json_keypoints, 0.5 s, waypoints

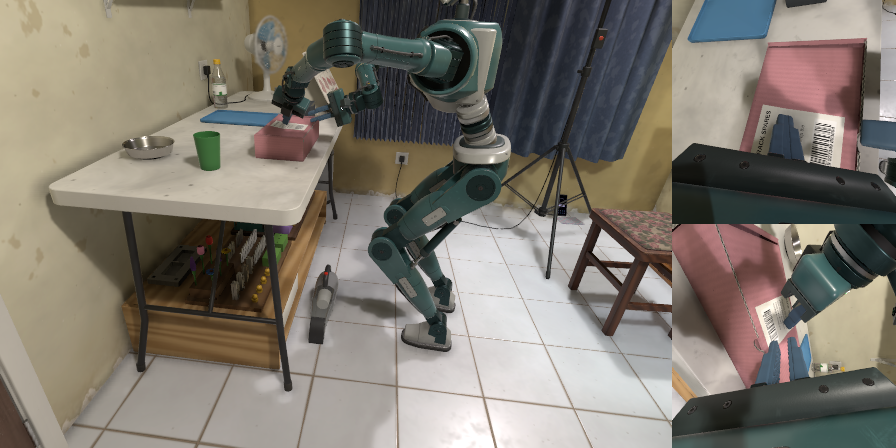R 451 132 850, 92 17 -36, 35 6 93, 12. L 539 155 833, 43 -51 -75, -90 -20 -38, 0. Base. Camera -39 1388 1153, 26 -84 -47, -95 -32 4
{"right": {"points": [340.4, 111.4, 893.1, 444.8, 131.2, 835.2, 456.2, 133.3, 865.3]}, "left": {"points": [487.8, 215.8, 922.4, 529.9, 152.7, 828.9, 548.0, 156.6, 836.5]}, "base": [0.0, 0.0, 0.000]}

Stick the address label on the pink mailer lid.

{"right": {"points": [349.3, 36.7, 967.0, 430.6, 52.3, 876.5, 459.4, 57.6, 917.2]}, "left": {"points": [479.9, 213.3, 930.4, 520.8, 150.7, 836.1, 539.2, 154.6, 843.7]}, "base": [0.1, -0.1, 0.000]}
